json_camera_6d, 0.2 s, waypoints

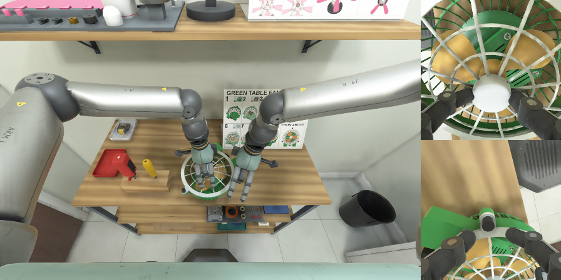R 111 128 620, -15 67 73, -26 68 -68, 30, tips 0 -25 145, 23 102 129, 0 23 147, -23 102 129. L -12 111 651, 15 66 73, 0 -74 67, 33, tips 0 27 145, 23 -76 146, 0 -24 146, -23 -76 146. Base. Head 0 50. Camera 694, 0 -64 -77
{"right": {"position": [0.111, 0.128, 0.620], "rotation": [0.956, 0.285, -0.072, -0.255, 0.683, -0.685], "gripper": 0.030, "thumb": [0.000, -0.025, 0.145], "index": [0.023, 0.102, 0.129], "middle": [0.000, 0.023, 0.147], "ring": [-0.023, 0.102, 0.129]}, "left": {"position": [-0.012, 0.111, 0.651], "rotation": [-0.989, 0.099, 0.109, 0.000, -0.742, 0.670], "gripper": 0.033, "thumb": [0.000, 0.027, 0.145], "index": [0.023, -0.076, 0.146], "middle": [0.000, -0.024, 0.146], "ring": [-0.023, -0.076, 0.146]}, "base": [0.000, 0.000, 0.000], "head": [0.001, 0.874]}

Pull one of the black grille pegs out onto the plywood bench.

{"right": {"position": [0.111, 0.138, 0.631], "rotation": [0.956, 0.285, -0.072, -0.255, 0.683, -0.684], "gripper": 0.030, "thumb": [0.000, -0.025, 0.145], "index": [0.023, 0.103, 0.129], "middle": [0.000, 0.023, 0.147], "ring": [-0.023, 0.103, 0.129]}, "left": {"position": [-0.012, 0.110, 0.651], "rotation": [-0.989, 0.099, 0.111, 0.000, -0.744, 0.668], "gripper": 0.018, "thumb": [0.000, 0.010, 0.139], "index": [0.023, -0.078, 0.145], "middle": [0.000, -0.001, 0.138], "ring": [-0.023, -0.078, 0.145]}, "base": [0.000, 0.000, 0.000], "head": [0.002, 0.873]}
